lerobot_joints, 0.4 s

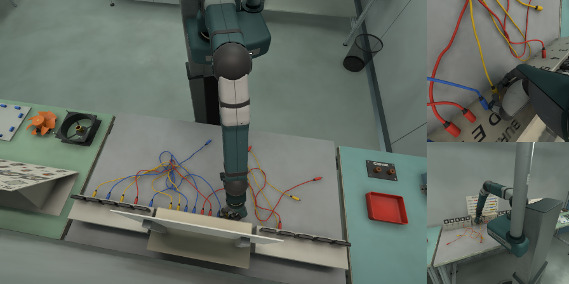R joints 4 74 74 9 -91, 691 -79 45, 28 -62 -73, 28 78 -56, 1, tips 20 34 106, 19 56 108, 7 45 63. Torso joints 867. Base. Camera 791 -132 943, -44 6 -90, 17 98 -1
{"j1.pos": 4.1, "j2.pos": 74.4, "j3.pos": 73.5, "j4.pos": 8.9, "j5.pos": -91.1, "grip.pos": 1, "thumb_x.pos": 19.7, "thumb_y.pos": 34.3, "thumb_z.pos": 106.2, "index_x.pos": 19.2, "index_y.pos": 56.3, "index_z.pos": 108.1, "middle_x.pos": 6.6, "middle_y.pos": 45.1, "middle_z.pos": 62.6, "t1.pos": 867.3, "forward.pos": 0.0, "left.pos": 0.0, "turn_left.pos": 0.0}

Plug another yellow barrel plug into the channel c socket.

{"j1.pos": 4.3, "j2.pos": 74.9, "j3.pos": 72.0, "j4.pos": 9.5, "j5.pos": -90.9, "grip.pos": 0, "thumb_x.pos": 19.3, "thumb_y.pos": 47.7, "thumb_z.pos": 98.7, "index_x.pos": 21.6, "index_y.pos": 42.8, "index_z.pos": 99.5, "middle_x.pos": 6.6, "middle_y.pos": 44.8, "middle_z.pos": 62.8, "t1.pos": 867.4, "forward.pos": 0.0, "left.pos": 0.0, "turn_left.pos": 0.0}
